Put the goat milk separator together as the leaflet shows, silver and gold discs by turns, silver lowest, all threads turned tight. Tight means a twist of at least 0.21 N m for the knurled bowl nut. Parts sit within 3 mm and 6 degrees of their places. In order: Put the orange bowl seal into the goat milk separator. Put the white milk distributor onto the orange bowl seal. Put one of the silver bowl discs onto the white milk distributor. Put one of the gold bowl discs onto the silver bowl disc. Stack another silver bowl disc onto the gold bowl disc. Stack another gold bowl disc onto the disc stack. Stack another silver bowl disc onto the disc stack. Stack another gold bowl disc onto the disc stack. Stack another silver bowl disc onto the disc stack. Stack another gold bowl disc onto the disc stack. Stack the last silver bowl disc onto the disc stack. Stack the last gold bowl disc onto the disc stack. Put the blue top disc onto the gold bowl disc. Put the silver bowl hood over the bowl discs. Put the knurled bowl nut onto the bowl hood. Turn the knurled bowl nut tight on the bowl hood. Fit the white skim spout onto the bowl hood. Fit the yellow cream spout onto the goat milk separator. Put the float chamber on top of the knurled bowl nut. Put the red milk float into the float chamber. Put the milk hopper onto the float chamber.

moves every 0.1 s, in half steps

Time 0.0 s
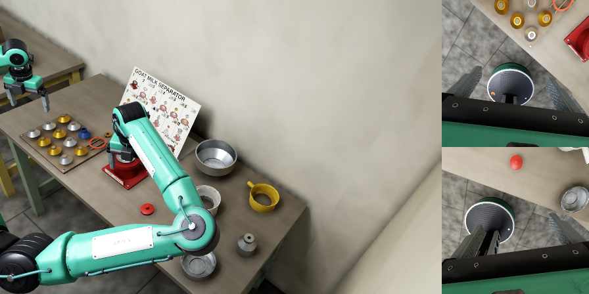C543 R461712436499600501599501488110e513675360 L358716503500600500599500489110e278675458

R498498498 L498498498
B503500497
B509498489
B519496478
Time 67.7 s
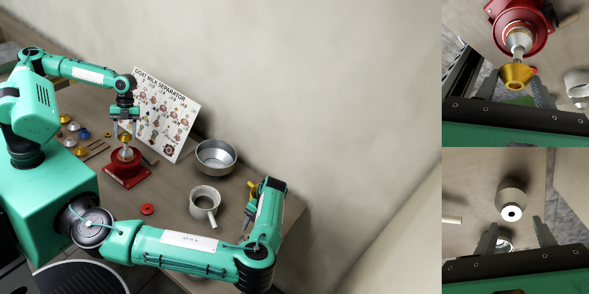C543 R570770426484597479580500440058e549693351 L441747509506591458599500514056e346699549

L498542500
L498554500
L496562499
L496560499
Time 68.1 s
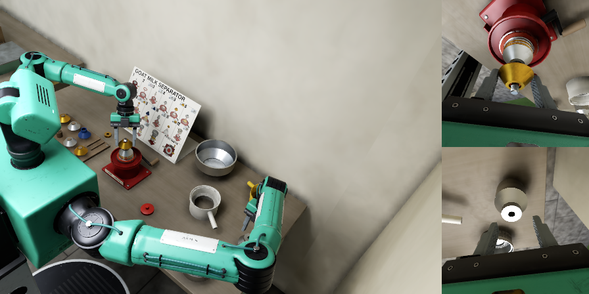C543 R570770426484597479580500440058e549693351 L441758509506591458599500514056e346704550

L498546500e504514501
L498530500e504510499
Re501500504 L498514498e504508497
L498506498500500500512e502502502
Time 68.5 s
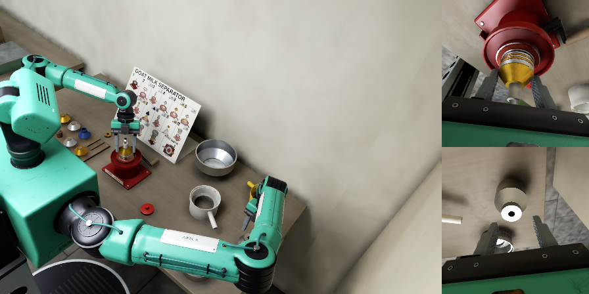C543 R570770426484597480580500440058e549693351 L441765509506591458599500514056e346707550

Le502502500
hold
hold
hold
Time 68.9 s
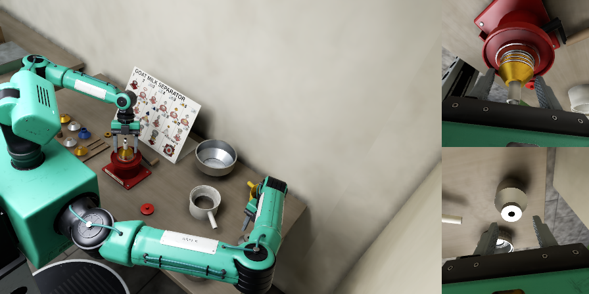C543 R570770426484597479580500440058e549694351 L441766509506591458599500514068e347707550

hold
L495486509
L495472521
L493454535
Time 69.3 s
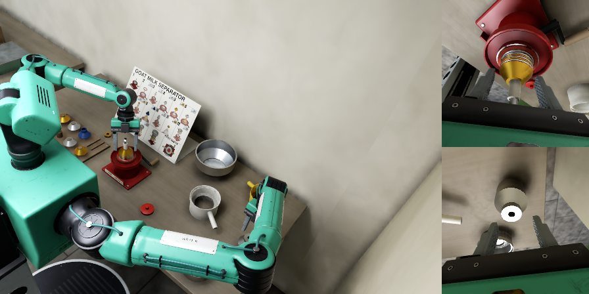C543 R570770426484597479580500440058e549694351 L440763511506591458599500514068e346706550

L488444546
L467452553
L440472552502500500503
L410498548e411496484
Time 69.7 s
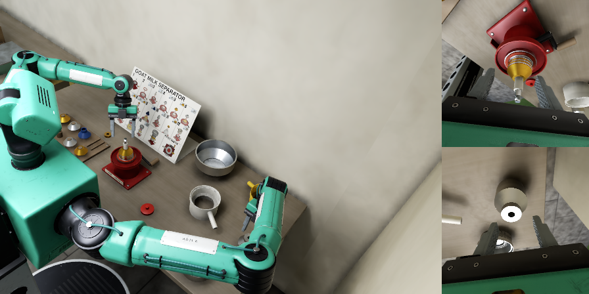C543 R570770426484597479580501440058e549694351 L434754522506591458599500514071e338703549

L389520543
L380536538
L381544532
L383548530
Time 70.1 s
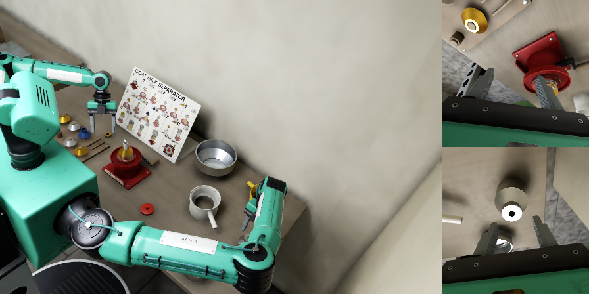C543 R569770426484597480580500440058e549694351 L410761530506591459599500514071e314706542

L385552527e405508452
L384554525500502500500
L386554525
L392554522
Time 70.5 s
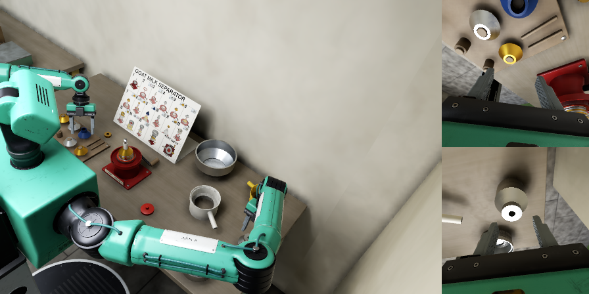C543 R569770426484597479580500440058e549694351 L386772536506591459599499513071e295708531

L406550519
L433540513
L461528507
L484514502
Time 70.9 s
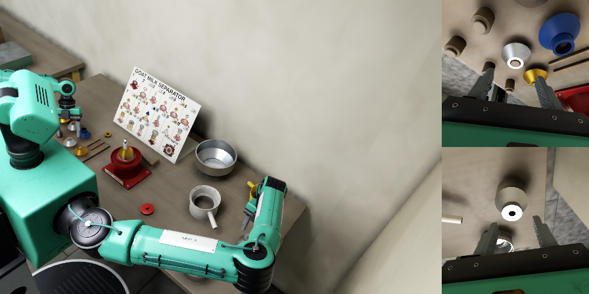C543 R569770426484597479580500440058e549694351 L371781539506591458599499513071e286708523

hold
hold
hold
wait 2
L502498498
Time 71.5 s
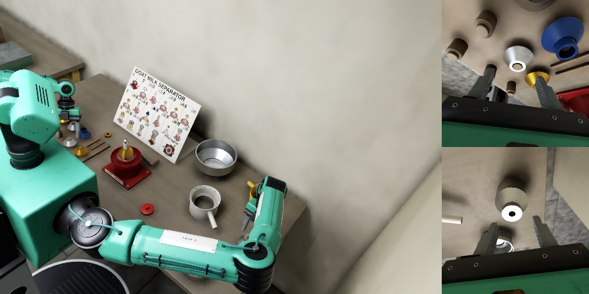C543 R569770426484597479580500440058e549694351 L371782539506591459599500513071e286708523

hold
hold
hold
L500508500
L500520500
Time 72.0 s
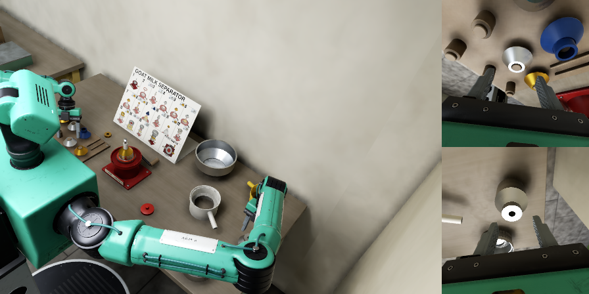C543 R569770426484597479580500440058e549694351 L371783539506591459599500513071e286708523

L500532498
L498538498498500500500
L498534498
L500524498
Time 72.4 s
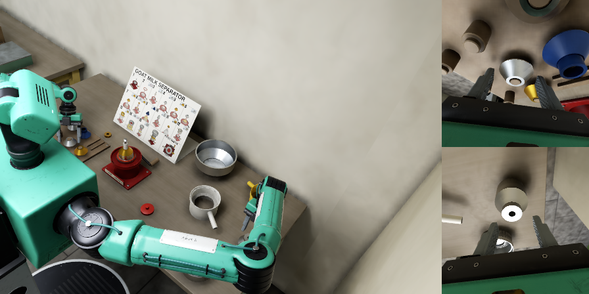C543 R569770426484597479580500440058e549694351 L371790539506590458599500513071e288710525

L500512498
L498504500
L498500500
hold
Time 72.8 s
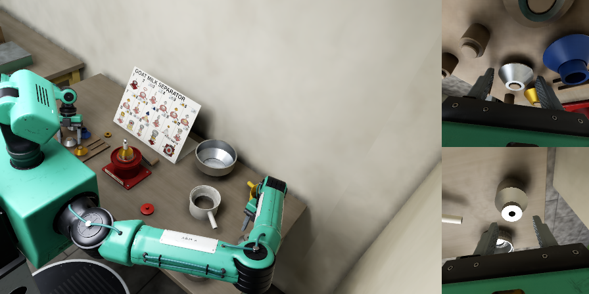C543 R569770426484597479580500440058e549694351 L371792539506591458599500513071e288710525

L500500498502500500483
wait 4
L500498498500500500497
hold
hold
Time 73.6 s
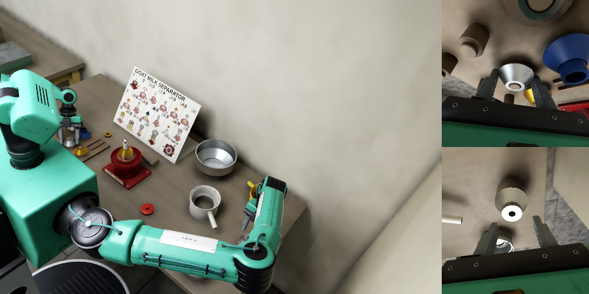C543 R569770426484597479580500440058e549694351 L371792539506591458599500513056e288710525

L498482500
L500460498
L509432495
L524412487
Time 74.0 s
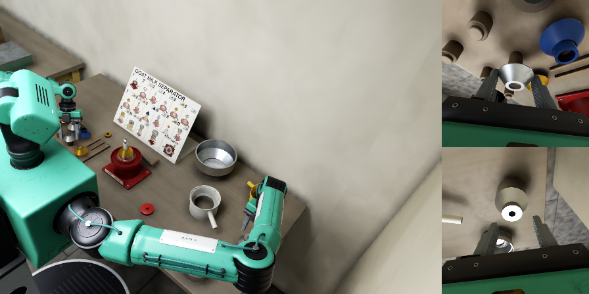C543 R569770426484597479580500440058e549694351 L372782539506591459599500513056e287709524

L549400477
L572400468e537486533
L588406462e555482547
L593412459e567482552
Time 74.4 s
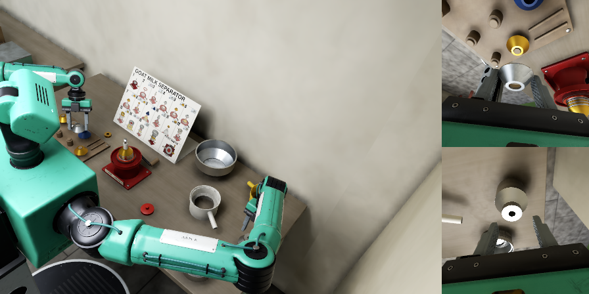C543 R569770426484597479580500440058e549693351 L388762532506591459599500513056e294706530

L597420455e580484552
L603426452e588476553
L607436452
L611442451
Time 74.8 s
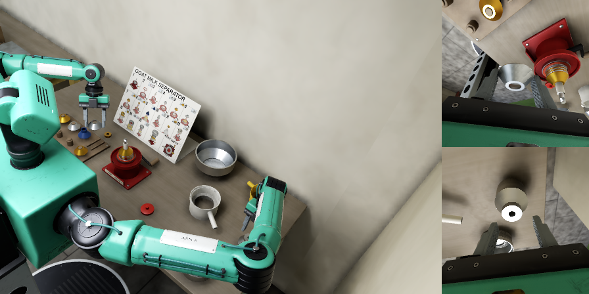C543 R569770426484597479580500440058e549694351 L410747522505591459599500513056e312701540

L614454450
L616466448
L611486451e617482527
L597506455
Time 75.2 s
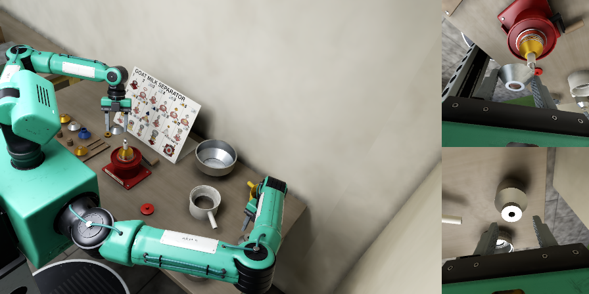C543 R570770426484597479580500440058e549694351 L434742512505591458599500513056e337697548

L565522471
L530530486
L506520497
hold
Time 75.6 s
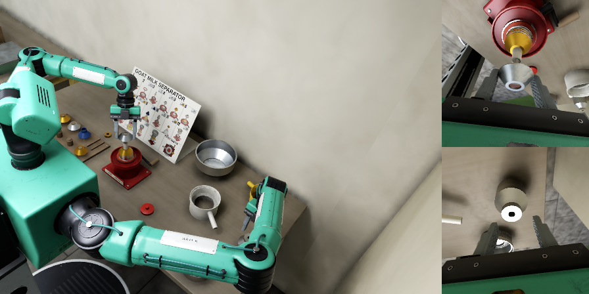C543 R570770426484597479580500440058e549694351 L441746509505591458599500513056e347698549

hold
L498500498
hold
hold
L496500501
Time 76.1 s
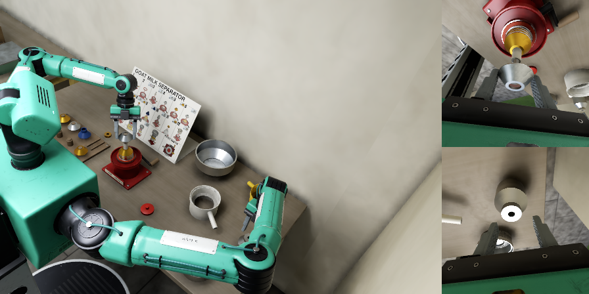C543 R570770426484597479580500440058e549694351 L441746509506591458599500513056e347699549

L494500501
hold
hold
hold
L498510498
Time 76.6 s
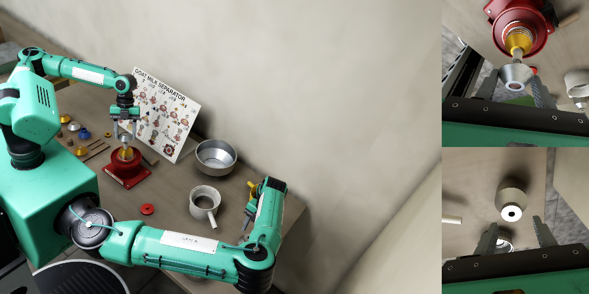C543 R570770426484597479580500440058e549694351 L441746509506591458599500513056e346699549

L498522498
L496540499
L496552501
L498558500
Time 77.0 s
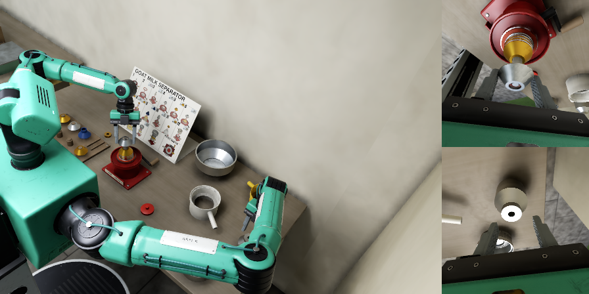C543 R570770426484597479580500440058e549694351 L441754509506591458599500513056e346703550

L498556500
L498544498
L498530498e502506502
L498514498e504500499
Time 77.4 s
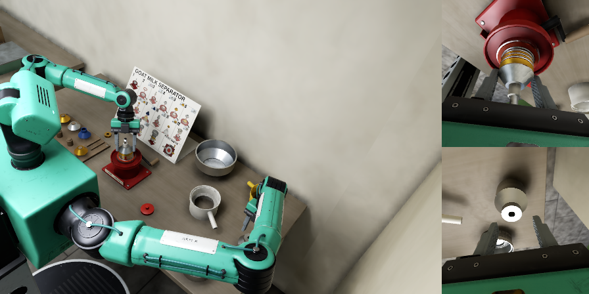C543 R570770426484597479580500440058e549694351 L441764509506591458599500513056e347707550

L498504500500500500512
hold
hold
hold
L498498498
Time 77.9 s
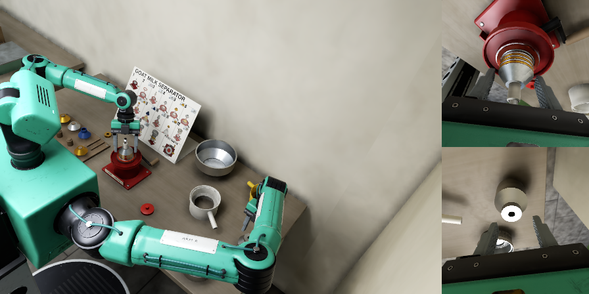C543 R570770426484597479580500440058e549694351 L441765509505591458599500513068e347707550

hold
hold
hold
L497486508
L495472521
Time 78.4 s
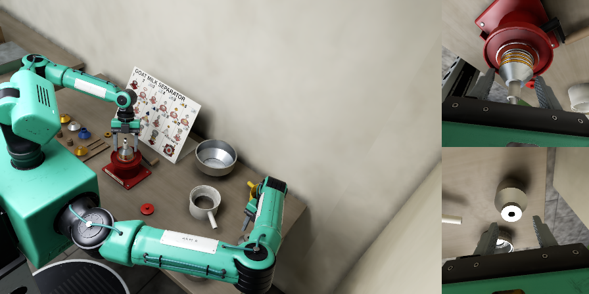C543 R570770426484597479580500440058e549694351 L441763510505591458599500513068e347706550

L493454535
L488446546
L470454548
L446474546500500500503
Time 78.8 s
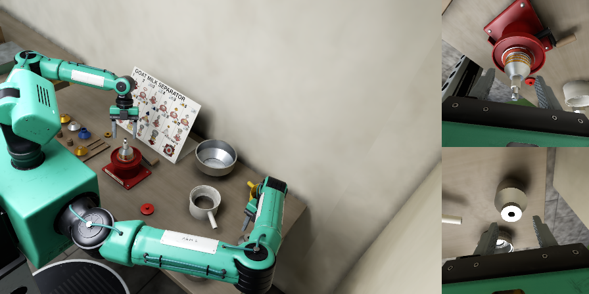C543 R570770426484597479580500440058e549694351 L436754520506591458599500513069e342703549

L416506535
L393534526e398510477
L384552520
L387558515
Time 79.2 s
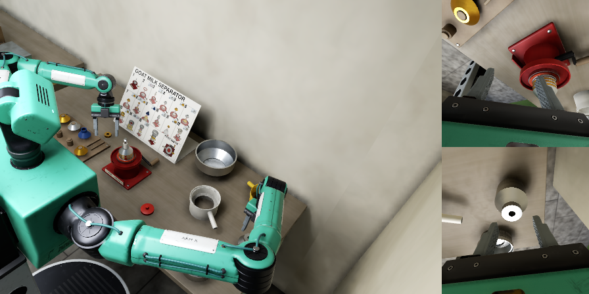C543 R569770426484597480580500440058e549694351 L415762525506591458599500513071e322705545

L390566509
L392568506
L398564506
L412560504
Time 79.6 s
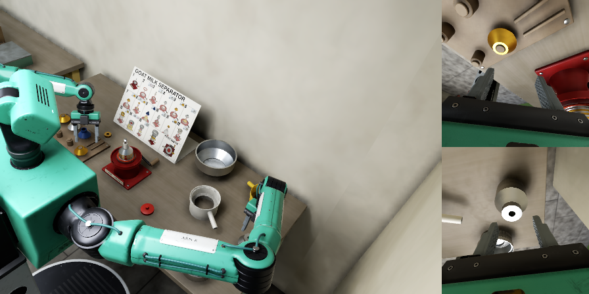C543 R569770426484597479580500440058e549694351 L393776527506591458599500513071e302709535

L438548502
L464532501
L484514500
L496504501500498500500
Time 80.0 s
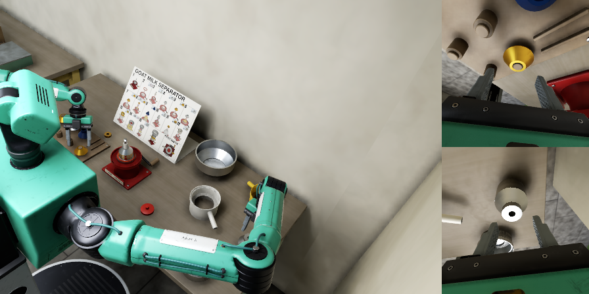C543 R569770426484597479580500440058e549694351 L386782527506591458599500513071e295710530

hold
L500498498500500500500
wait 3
L500498498
hold
hold
L500498498
hold
L500502500
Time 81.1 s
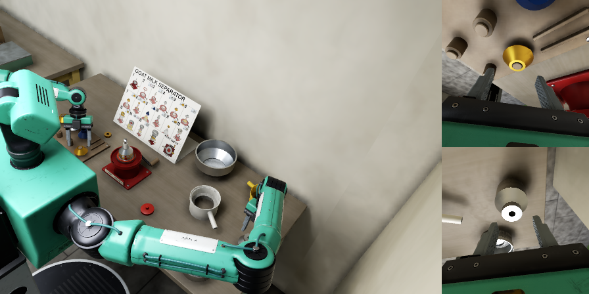C543 R569770426484597479580500440058e549694351 L386782527506591458599500514071e295710530

L500512500
L500526500
L498538500
L498538500
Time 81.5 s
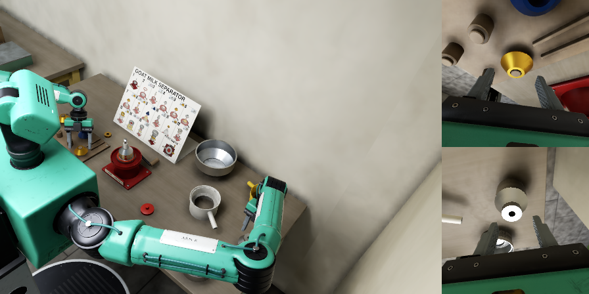C543 R569770426484597479580500440058e549694351 L387787527506591458599500514071e296711531

L498530498
L500518498
L500508498
hold
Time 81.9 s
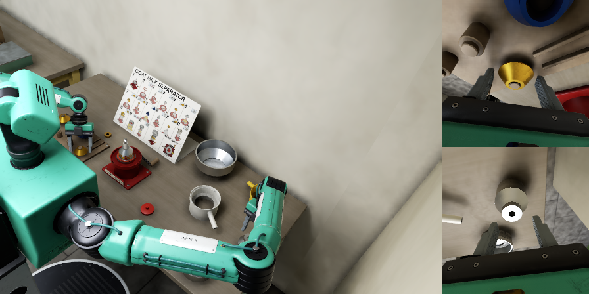C543 R569770426484597479580500440058e549694351 L387791527506591458599500514071e297713532

hold
L498500500500500500483
hold
hold
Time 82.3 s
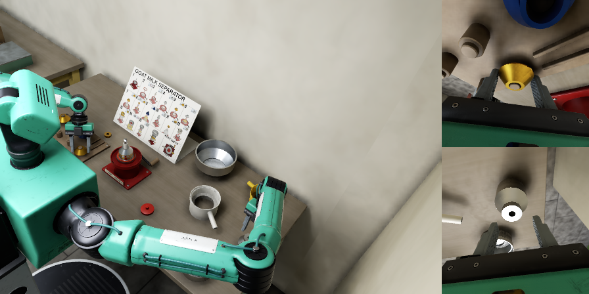C543 R569770426484597479580500440058e549694351 L387792527506591458599500514056e297713532

L500498498
hold
L500498498500500500497
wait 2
L498482500e498492500
L500462500e498484500
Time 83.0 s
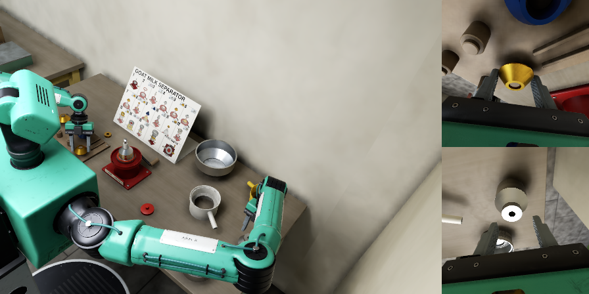C543 R569770426484597479580500440058e549694351 L387789528506591458599500514056e297712532

L508434497
L519410491
L540396485
L562392478
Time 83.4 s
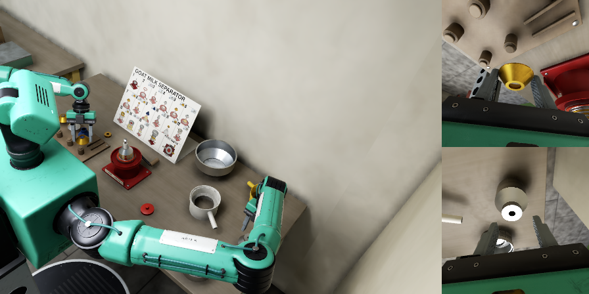C543 R569770426484597479580500440058e549694351 L393771525506591458599500514056e298708533

L577396472
L585402471500500500500e578472542
L593412468e589466545
L598418465
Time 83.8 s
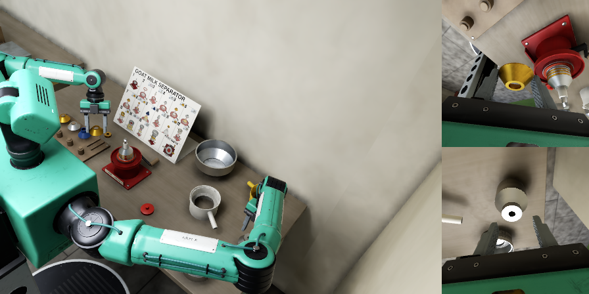C543 R569770426484597479580500440058e549693351 L411751519506591458599500514056e313703541

L604432462
L610444461
L608472461
L598498465e607490518
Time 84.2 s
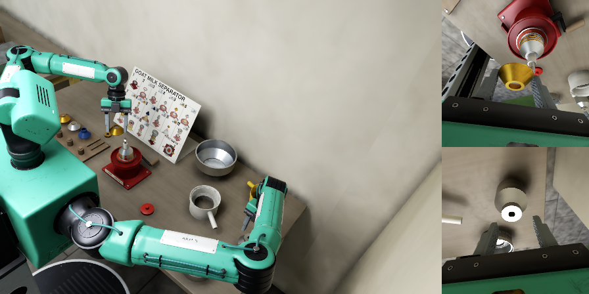C543 R570770426484597479580500440058e549694351 L434742511505591458599501514056e337698548

L564520477
L529528488
L504520497
hold
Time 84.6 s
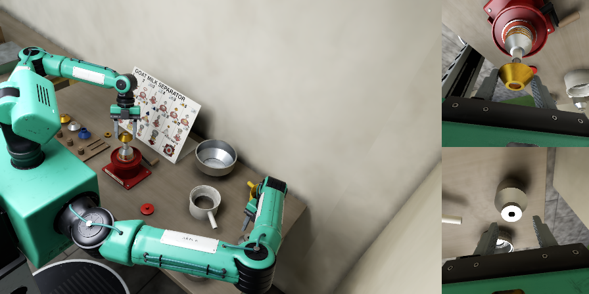C543 R569770426484597479580500440058e549693351 L441746509506591458599500514056e347698549

L496500501
hold
hold
hold
L496498501
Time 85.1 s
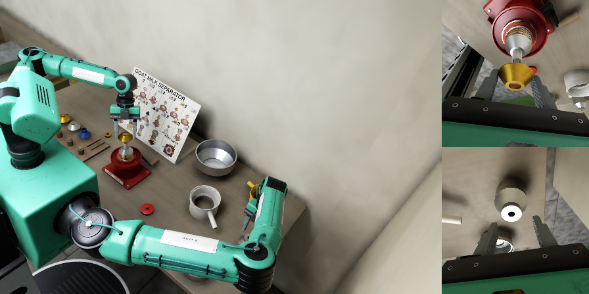C543 R570770426484597479580500440058e549693351 L441746509506591458599500514056e346699549

L494500501
hold
hold
hold
L498516498
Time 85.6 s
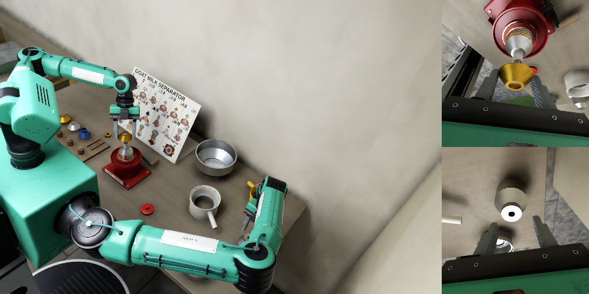C543 R570770426484597479580500440058e549693351 L441746509506591458599500514056e346699549

L498536498
L498556498
L498566500
L496560501
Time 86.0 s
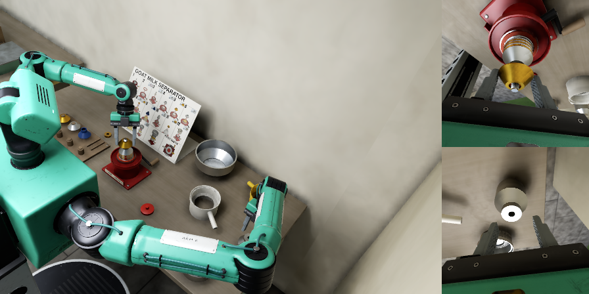C543 R570770426484597479580500440058e549693351 L441757509506591458599500514056e346704550

L498546498
L498526498
L498510498500500500512e502496502
Le502494500
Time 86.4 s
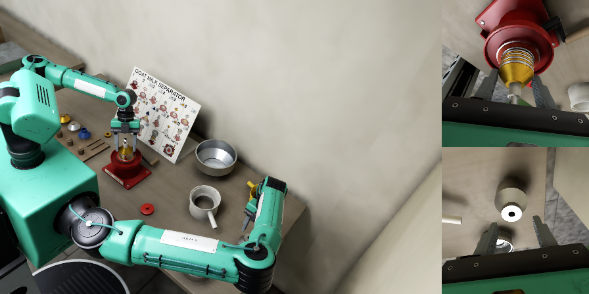C543 R570770426484597479580500440058e549694351 L440764509506591458599500514067e346706550

hold
hold
hold
L498498500
hold
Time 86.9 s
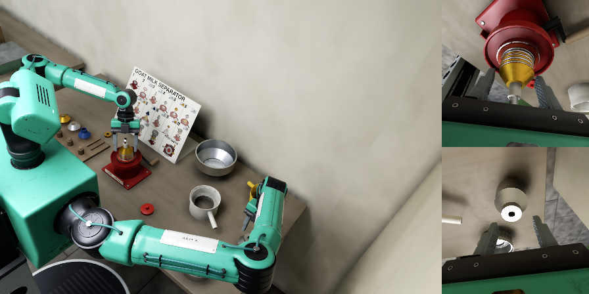C543 R570770426484597479580500440058e549694351 L441764509505591458599500514068e346706550

hold
L497486508
L495470521
L493452535
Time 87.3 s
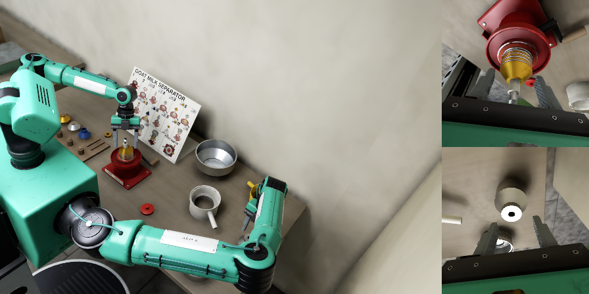C543 R570770426484597479580500440058e549694351 L440760512506591458599500514068e346705550

L486446548
L467456559
L446476568500500500503
L421502573e428502487
